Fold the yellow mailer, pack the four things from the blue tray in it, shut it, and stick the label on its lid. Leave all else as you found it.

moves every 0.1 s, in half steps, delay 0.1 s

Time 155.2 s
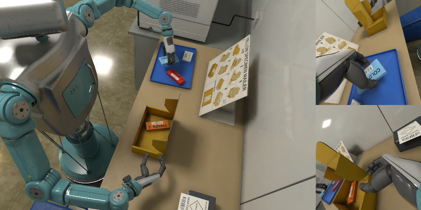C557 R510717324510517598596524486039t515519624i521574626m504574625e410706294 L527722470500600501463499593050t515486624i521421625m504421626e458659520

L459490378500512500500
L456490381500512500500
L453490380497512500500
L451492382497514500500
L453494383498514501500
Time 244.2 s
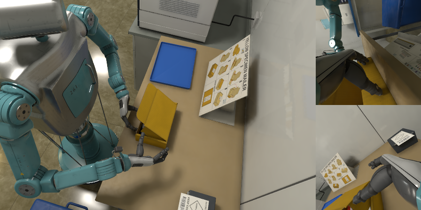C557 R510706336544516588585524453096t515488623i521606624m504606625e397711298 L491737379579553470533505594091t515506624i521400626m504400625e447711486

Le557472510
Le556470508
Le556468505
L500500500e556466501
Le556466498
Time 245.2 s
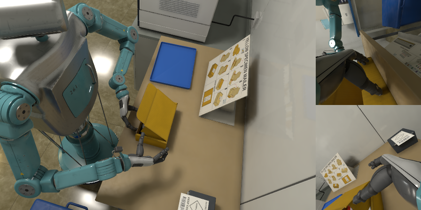C557 R510706337544516588585524453096t515488623i521606624m504606625e397711298 L491737379579553469533505594090t515506624i521400626m504400625e474695485

L469472518494494512500t500489500m500512500
L478472511484488529500t500489500i500510500m500512500
L490474503477484542500t500489500i500510500m500512500
L496474501473480550500t500489500i500510500m500512500
L497474500471478554500t500490500i500510500m500512500
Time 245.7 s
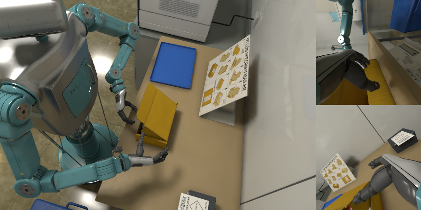C557 R510706336544516588585524453096t515488623i521606624m504606625e397711298 L485731382571564469524520595060t515491625i521415626m504417625e473692490

L499474498469478556500t500491500i500512500m500512500
L498478497471478554500t500491500i500512500m500507500
L499480496471478554500t500491500i500507500m500505500
L499482496470478553500t500496500i500506500m500503500e484506512
L501486494470478553500t500496500m500503500
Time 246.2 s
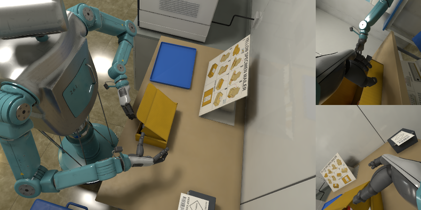C557 R510706336544516588585524453096t515488623i521606624m504606625e397711298 L483725381536583458481550584028t515475625i521431626m504432625e468693494

L501490494471478554500t500496499i500506499m500502499
L501494492471480554500t501489497i500508497m500505498
L507500482475474544500t500499500i500500499m499500500
L516502468482466529500i500497501m500499501
L523506458489462518500
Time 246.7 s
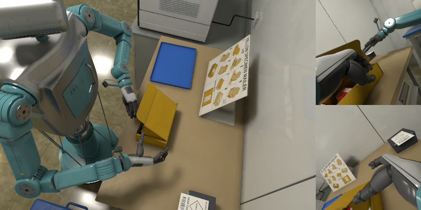C557 R510706337544516588585524453096t515488623i521606624m504606625e397711298 L483723377509581441441552562017t515469623i521438624m504436625e460701492

L526508455494460515500i500498501
L524512462500460513500e468554421
L518518471507460512500e470544420
L512524479515466514500
L504530485522476519500
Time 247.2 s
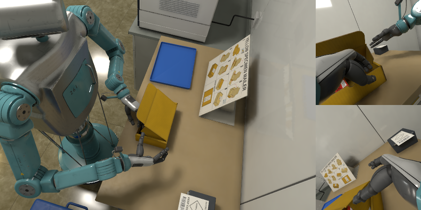C557 R510706336544516588585524453096t515488623i521606624m504606625e397711298 L489726368518581444418544537022t515472624i521434626m504434625e453713475

L501534492523484520500
L501534494522490519500
L501532494521492514500
L501530494518494511500
L499526496516496508500
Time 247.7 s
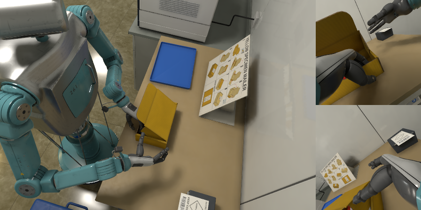C557 R510706337544516588585524453096t515488623i521606624m504606625e397711298 L490735366511592463407523530022t515472624i521434626m504434625e453717461

L500518497516496508500
L503516498513496508500
L507516500
L513516500e513494500
L520516500m499498501
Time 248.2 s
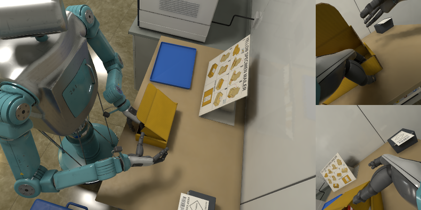C557 R510706337544516588585524453096t515488623i521606624m504606625e397711298 L490737365508596474405516529021t515472624i521434626m505437624e455716455

L518516501
L511516502m499494503
Lm499493504
Lm499492504
Lm499492504
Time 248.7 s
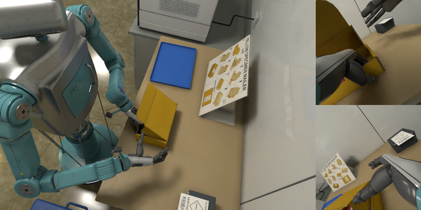C557 R510706337544516588585524453096t515488623i521606624m504606625e397711298 L493737365508596474405516529021t515472625i521434626m504438623e456715455

Lm499491504
hold
Lm499490504
Lm499489505
hold
Lm499488505
hold
Lm498487505
hold
Lm499486505
hold
Lm499486506
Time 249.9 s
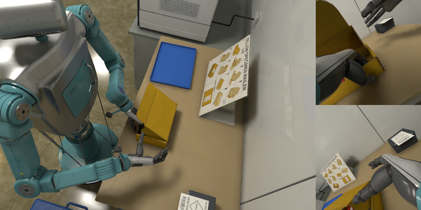C557 R510706337544516588585524453096t515488623i521606624m504606625e397711298 L493737365507596474405515529022t515472625i521434626m504436624e456715455

hold
hold
Lm499487505
Lm500487505
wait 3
Lm499489504
hold
Lm499490504
Lm499491504
Lm499492503
hold
Lm499493503
hold
Lm500494503
hold
Lm500495503
hold
hold
Lm499495503
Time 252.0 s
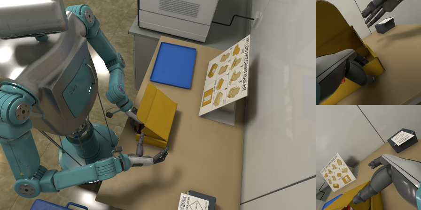C557 R510706337544516588585524453096t515488623i521606624m504606625e397711298 L493737365508596474405516529023t515472625i521434626m504433626e456715455

Lm499496503
hold
Lm499496502
Lm499496502
hold
Lm499497502
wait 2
Lm500498503
L498512504
L494498502498500501500
L486490498496502498500m499499502
L477490490493502498500m499500500
L474496485496500501500m500502498
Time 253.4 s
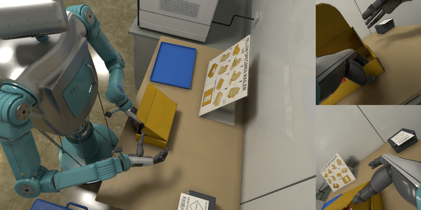C557 R510706336544516588585524453096t515488623i521606624m504606625e397711298 L492736365508596473406516529024t515472625i521434626m504431628e456716455

L484504489500500503500m501503498
L496514495502500503500m501502498
L500522497504500505500
L499522498
L500514500501500502500
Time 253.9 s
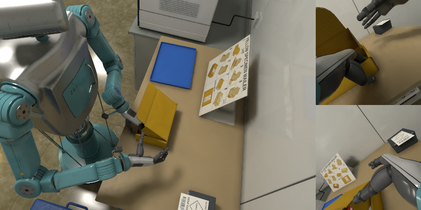C557 R510706337544516588585524453096t515488623i521606624m504606625e397711298 L489738362506596472405515529023t515472625i521434626m504434626e454717453

hold
hold
hold
hold
hold
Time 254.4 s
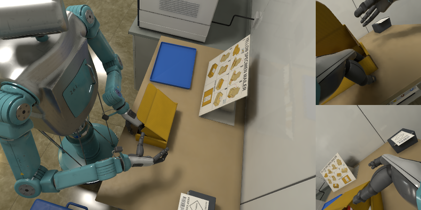C557 R510706336544516588585524453096t515488623i521606624m504606625e397711298 L489740362506596473405514529023t515472625i521434626m504435625e453717453

hold
L507500502
L515500506m499499501
L519500506
L518500504
L510500503m500499500
hold
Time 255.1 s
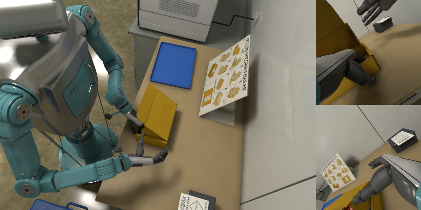C557 R510706336544516588585524453096t515488623i521606624m504606625e397711298 L492739363506596473405514529023t515472625i521434626m504434626e455716454

hold
hold
hold
hold
hold
hold
hold
hold
hold
Lm501500500
hold
Lm501500499
hold
Lm499500500
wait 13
Lm501500500
hold
hold
hold
Lm499500500
hold
hold
hold
hold
hold
hold
Lm501500500
hold
hold
hold
Lm499500500
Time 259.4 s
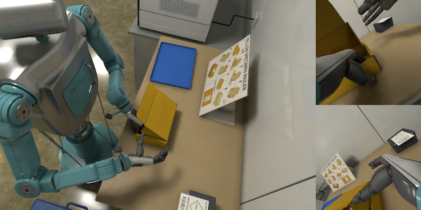C557 R510706336544516588585524453096t515488623i521606624m504606625e397711298 L492739364506596473405514529023t515472625i521434626m505434625e455716454

hold
hold
hold
hold
hold
hold
hold
hold
hold
hold
Lm501500500
hold
hold
hold
Lm499500500
hold
hold
hold
hold
hold
Lm501500500
hold
hold
hold
Lm499500500
hold
hold
hold
hold
hold
hold
Lm501500500
hold
hold
hold
hold
Lm499500500
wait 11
R503500500497496500500t500502501i500499500m500499500 Lm501500500
R517502500484482489500t500508502i500495501m500495500 L496488505495504496500
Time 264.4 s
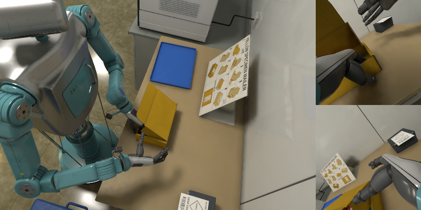C557 R510706336544516588585524453096t515488623i521606624m504606625e397711298 L492739364506596473405514529023t515472625i521434626m504434625e455716454

R532504496469466478500 L493476510487506492500
R541506492461460472500t500506501i500495501m500495500e569466466 L494464515479510486500e498496551
R541504492460458470500t500504501i500496501m500499500e574478492 L495458516473514480500m499500500e498492564
R540502497458456471500t500511502i500492502m500497501 L497454520469518476500e496488575
R539502498458456471500t500502500i500499500m500499500 L494456522470524473500
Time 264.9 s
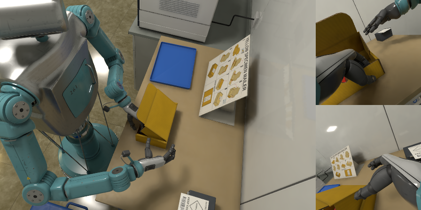C557 R517708336523534591597497477089t515496625i521599626m504600625e411704291 L491732366513590459410528533023t515472625i521434626m505434625e454715464

R539504498460458470500t500507501i500496501m500496500 L486464531475536476500
R536502498462462473500t500511501i500494501m500495500 L479472538484540485500
R523500500475476484500t500494499i500502499m500500499 L486484528491526492500
Rm500502500 L496494511496510498500
hold
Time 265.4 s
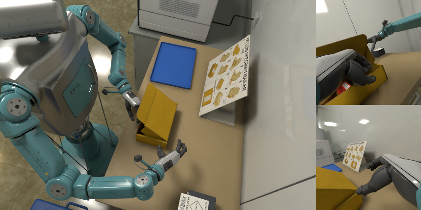C557 R526710335503559580595473517077t515503626i521594627m504597625e431697294 L488723373514578439428550548023t515472625i521434626m504434625e456707486

R499500498500500500500i500503499
hold
L500502500
R502500503498498497500 L500500507502502499500t500502500i500498500m500498500
R513500520482482486500 L500494547507516500500t500508500i500492500m500492500
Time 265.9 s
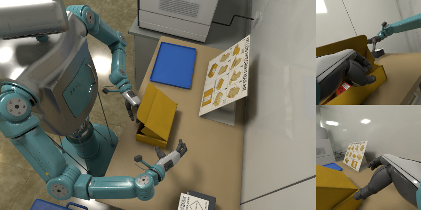C557 R525710335503559580595473517088t515495625i521598625m504599625e431697294 L488723373513578439428550548023t515472625i521434626m504434625e456707486

R524500539466464478500 L504486589514528499500t500513500i500487500m500487500
R529500548458456471500 L512482613519532498500t500517500i500483500m500483500
R526504548457456470500 L517480620519530498500t500519500i500482500m500482500
R522508543457456470500 L522478626520522500500t500519500i500482500m500482500
R520508543458456471500 L529476628520514500500t500518500i500485500m500483500
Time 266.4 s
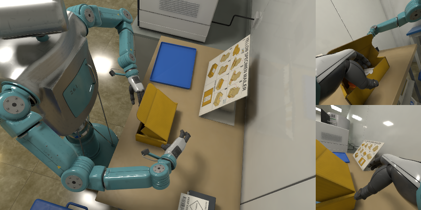C557 R531711344496580560577464553089t515495625i521598625m504599625e445689300 L489720395502585447441544568058t515489625i521416626m504416625e463681509

R514510539464460475500 L529470608517506500500i500489500
R512512533468466477500 L526466581514502499500i500494499
R510516530470470477500 L525452564516500501500
R511522534472470479500 L533416558516496501500t500501500
R510536537475474484500 L536386545516494501500
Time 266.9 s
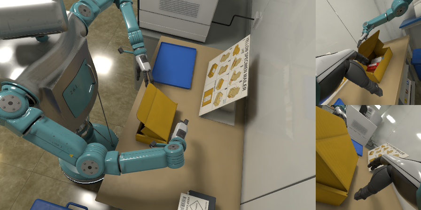C557 R535715353501595530544473585089t515495625i521598625m504599625e456680310 L496711422500592461446532577091t515507625i521401626m504400625e456652522

R509560538486486491500 L536378515514492502500
R506578531 L538388477510488500500
R502578519 L542408433506482498500e590508457
R494562509 L542432399505480496500e626506425
R486536505 L533464378503484498500e634508405
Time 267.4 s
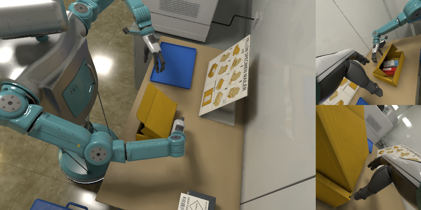C557 R536731361506598519531480593089t515495625i521598625m504599625e460681320 L507682422503596472438524575091t515508624i521403627m504399625e461648520

R482516503 L522490366499486498500e624514385
L511504357499486498500e612516366
L505508356499486498500e594514355
L501510372499488498500e568512364
R498500501 L498520394499490498500e543514388
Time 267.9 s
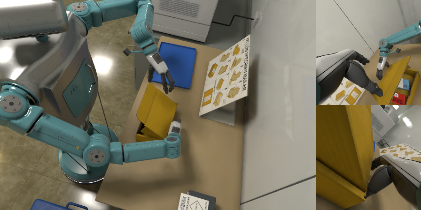C557 R534736362506598519532480593089t515495625i521598625m504599625e457685320 L513678386508596474428523566091t515508624i521403627m504399625e493650488

L497538422
L491552452
L474554482
L461548504
L456546511501504502500
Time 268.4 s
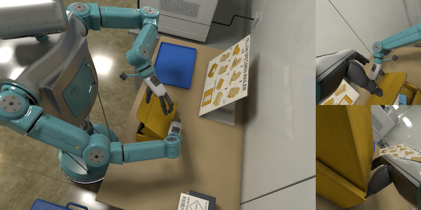C557 R534736362506598519532480593089t515495625i521598625m504599625e457685319 L511687369509596474425524562091t515508624i521403627m504399625e499656469

L458548511502506503500
L463552508501506504500
Rt499501499 L468554507501508504500e491530512
L469556506501508504500t501500500e491526512
L474558505502508506500e490526510
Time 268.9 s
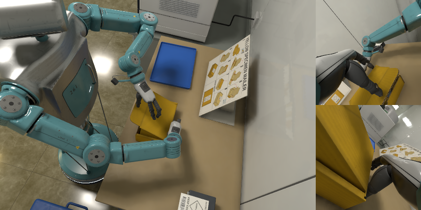C557 R534736362506598519532480593089t515495624i521598625m504599625e457685319 L500700371506597475428522566091t515507624i521403627m504399625e497665471

Rt500499500 L477560502502508509500e489528508
L482560503500508507500
L487562502498510507500
L491556502496510505500t500501500
L496532501
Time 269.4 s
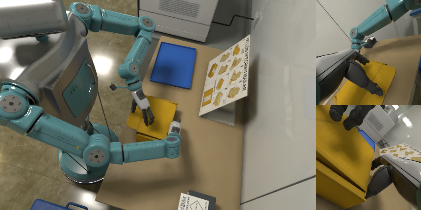C557 R534736362506598519532480593089t515495624i521598625m504599625e457685319 L494718372497597475433517572090t515507625i521403627m504399625e493674474

hold
hold
L497512502480506497500
R498500501 L496524505462510493500
R497500502 L496528511454514492500
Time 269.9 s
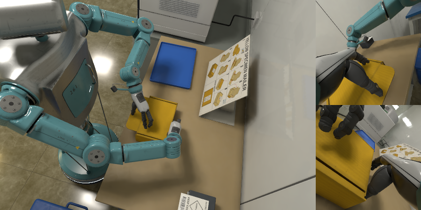C557 R534736362506598519532480593089t515495624i521598625m504599625e457685319 L493721371496595469435521573092t515508624i521403627m504399625e491676477

R496500501 L496526511454516492500
L499522508455516486500t500499500
L508518507457514482500t498497500
L515512506461512482500t497496501
L519508506468508481500t496495501
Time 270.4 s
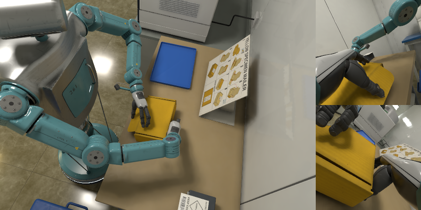C557 R533736362506598519532480593089t514495624i521598625m504599625e456686319 L493725372498574432451558565095t519511623i521403627m504399625e470694491

L516506501480504487500t494494501
Rt502500501 L510506500t492493501
Lt491493501
Lt490492501
Rt503501500 Lt489492501
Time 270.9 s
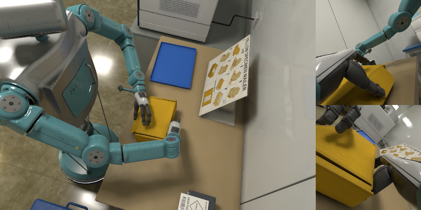C557 R533736362506598519532480593089t514494625i521598625m504599625e457685319 L494725373500566425456567559094t520510623i521403627m504399625e465699491

L508502497t489492501
Rt503501500 Lt488491501
Rt504501500
Lt488491502
Rt504502500
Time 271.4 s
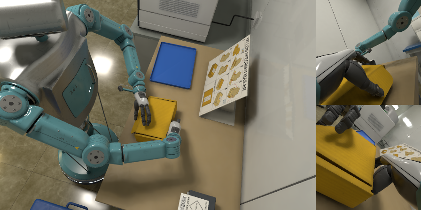C557 R533736362506598519531480593089t514494624i521598625m504599625e457685319 L494725373500566425456567559093t517509624i521403627m504399625e464699491

Rt504502501 Lt489491501
Lt489491501
Rt505502501
L504500495504500499500
L497502492518498507500
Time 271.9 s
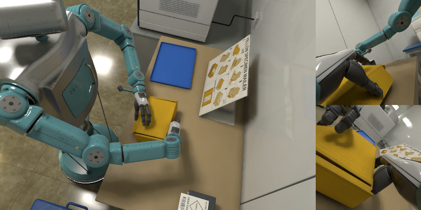C557 R533736361506598519531480593089t514495624i521598625m504599625e457685319 L494726373499566425456567559091t515508624i521403627m504399625e464699491

L494498492527496512500
Rt505502501 L492494493532492513500t494493500
L494488495537488510500t497494500
R501500502 L498484494540488507500t500496500e576426458
R503502500t503502500 L499486496534490505500t502498500e557442460
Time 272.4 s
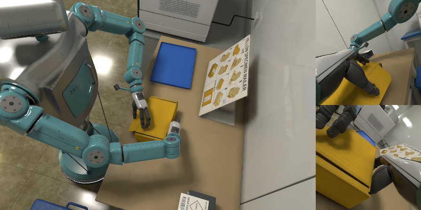C557 R533736362506598519531480593087t518496625i521598625m504599625e457685319 L492724372496586449443540572085t508501625i521403627m504399625e485681486

R504502499 Lt503501500e526470478
R503502500500500500500t500500499 Lt504502500
R502506499501500504500t497498499 Lt504504500
R500510497502500509500t496498500 Lt504504500
R498510497500500510500 Lt503504500
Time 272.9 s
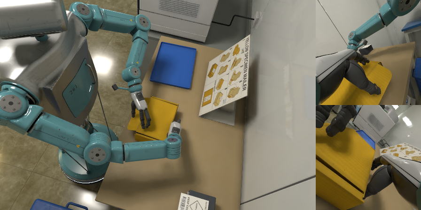C557 R533737362503598520532480593087t518496624i521598625m504599625e458684321 L492724372496589455441534573087t513503625i521403627m504399625e488677483

R494506499500500507500t498499500 Lt503503500
R493502500500500503500 Lt502503500
R491502502
R490502503
R490500503
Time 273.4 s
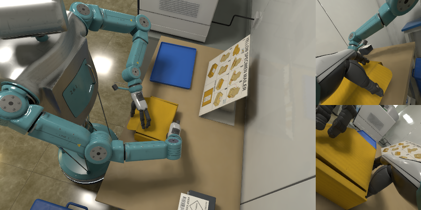C557 R532738362499598520533481593089t515495624i520599625m504599625e459683322 L492724372496589455441534573092t517509624i521403627m504399625e488677483

Lt499499500
Ri501500501 Lt498499500
hold
Ri502499501 Lt497498500
R498502501 L501502502496504495500
Ri502498500 L501506504486510485500
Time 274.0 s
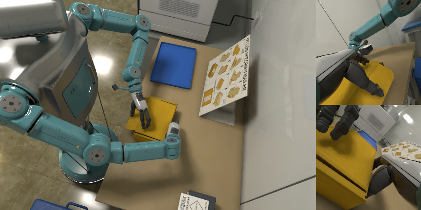C557 R531738362499598520533481592089t515495624i521600626m504599625e457685320 L492724372496589455442535574092t516509624i521403627m504399625e488677483

Ri501498500 L506508505484510482500
Ri501498500 L516504501489504486500t498499501
L525498494497500490500
L527492490504498495500t495497501
L521490492505496496500
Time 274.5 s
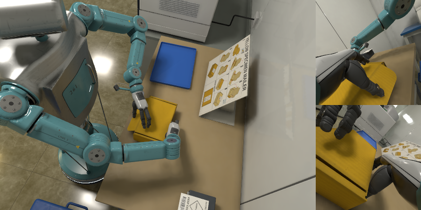C557 R531738362499598520533481592088t515495624i521598625m504599625e457685320 L494724371503585448450546573095t518511624i521403627m504399625e485681486

Ri502499500 L514494495t493493502
L506498498500500497500t493492502
Lt492491502
Lt492490502
L501504502t492490502
